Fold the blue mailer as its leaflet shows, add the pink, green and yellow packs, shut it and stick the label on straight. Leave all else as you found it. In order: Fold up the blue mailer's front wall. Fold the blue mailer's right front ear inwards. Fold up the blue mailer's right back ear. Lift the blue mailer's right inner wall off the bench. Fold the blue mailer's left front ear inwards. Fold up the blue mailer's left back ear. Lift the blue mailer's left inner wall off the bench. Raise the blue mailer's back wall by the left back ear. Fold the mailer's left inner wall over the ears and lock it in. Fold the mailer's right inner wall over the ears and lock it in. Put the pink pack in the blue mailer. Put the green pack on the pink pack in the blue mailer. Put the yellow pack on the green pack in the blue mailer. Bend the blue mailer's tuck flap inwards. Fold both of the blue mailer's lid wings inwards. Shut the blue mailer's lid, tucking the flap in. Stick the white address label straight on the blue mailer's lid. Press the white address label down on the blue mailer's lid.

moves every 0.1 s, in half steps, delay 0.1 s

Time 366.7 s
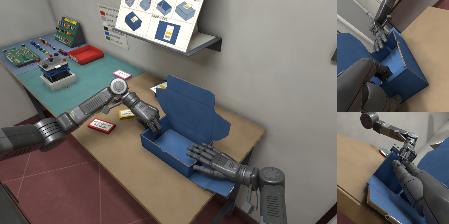C540 R525662358456583536432444547031t556604574i528645594m504653602r482645598l461624583e534617266 L476650399529595494426527562014t515466622i524437625m506437624r490456557l478458551e385629379

Ri499499502l500490510
L495520505t501488496i499508498m500507497r500502500
Rl500491509 L496512504t502479492i498512496m499512495l500500501
L496508502t502478492i498513496r500501499
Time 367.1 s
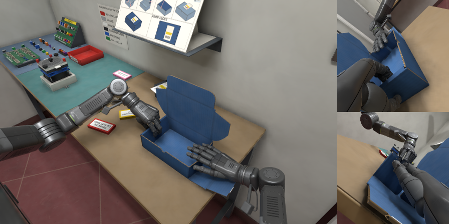C540 R525662358456582536432444547030t556604574i527644596m504653602r482645598l460623585e534617266 L476650399529595495426526562014t516466622i524438625m506437624r490456557l478458551e385629379

Rl500491510 Lt503478491i498513496m499513495
Lt503476490i498514495l500500499
Rl499491510 Li498514495m500513495
Ri500499501l499492509 Lt503475489i498514495m500513494
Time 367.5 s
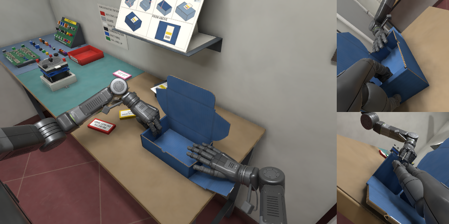C540 R525661359456582536432443547030t556604574i526644597m504653602r482645598l460624584e534617266 L476650399528596494426526562011t515465622i523439625m506439624r490456557l478458552e385629379

Rl499490510
hold
hold
Rl499491508
Rl499491509 Lt504469485i497517493m499516492
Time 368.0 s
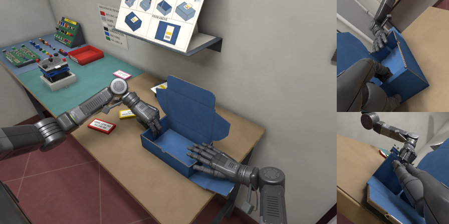C540 R525661359457582536432443547029t556604574i526643597m504653602r482645598l460623585e534617266 L476650399528596494426526562010t515465623i523440625m506439624r490456557l478459551e385629379

Ri501499500l500490509 Lt505468484i497518493m499517492l501500500
Lt505466482i497519492m499518491
Ri501500500 Lt505465481i498519492
Lt505464481m498518491
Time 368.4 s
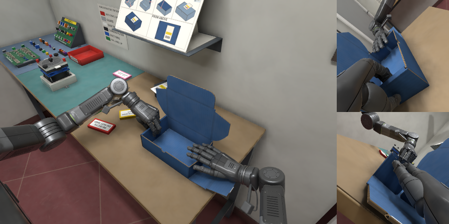C540 R525662358457582536432444547029t556604574i527642597m504653602r482645598l460622586e534617266 L476649399528596494426526562008t515464623i522441624m508441624r490456557l478459551e385629379

Ri500501500l499490509 Lt505463480i498519492
Lt506462479
Rl499490509 L498516502501498506500t506462478m499517491
L498522502503498512500t506461477
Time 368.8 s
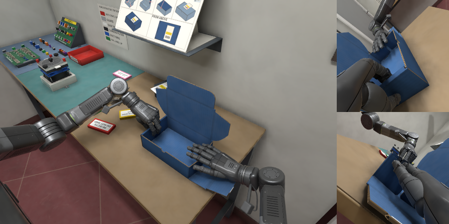C540 R525662358456582536432444547030t556604574i527644596m504653602r482645598l460621587e534617266 L476649399528596495426525562005t515463623i522444624m505443624r490456558l478459551e385629379

Ri500499501l500491509 L498528502508498515500
L498532502508498519500
L498536502511498523500t506463478i497518491m499517490r500501499
Ri500499501l500492508 L498540502513498525500
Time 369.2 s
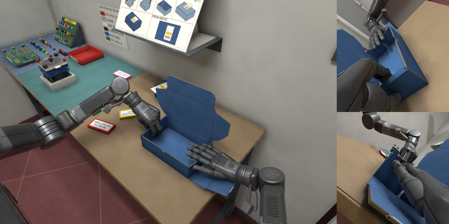C540 R525661358457582536432444547030t556604574i527644597m504653602r482645598l460621586e534617266 L476650400521598501424515563004t516462623i522444624m506443624r490456556l478459551e386627380

Rl500493507 L498544502515500526500
Rl501493507 L496544502513498527500
Rl501493507 L496546502511498527500
L496544504509498523500
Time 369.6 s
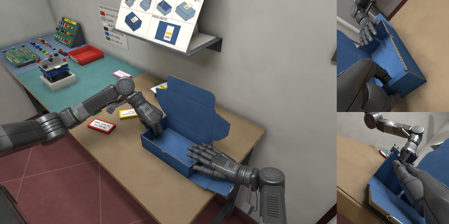C540 R525661358457582536432444547029t556604574i526643597m504653602r482645598l460622586e534617266 L476650399509599513423499564003t516462622i518445623m507444622r490457554l478459551e389624382

R501502506500500500500i501500500l501493508 L501502506498500498500
Rl501493508 L499502508493500491500
R500504504
Rl500495505
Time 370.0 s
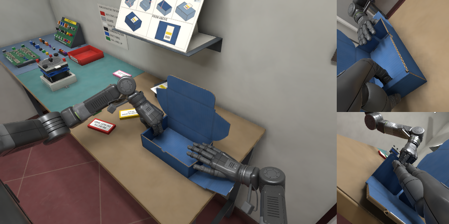C540 R525661359457582538432443546029t556604574i527643597m504653602r482645598l461621588e534618266 L477650400508599512423499564003t516463623i518445623m507445622r490457555l478459551e389624382

Rl499496503
Rl499497503
R498506500
R498486500
R498462500494502501500
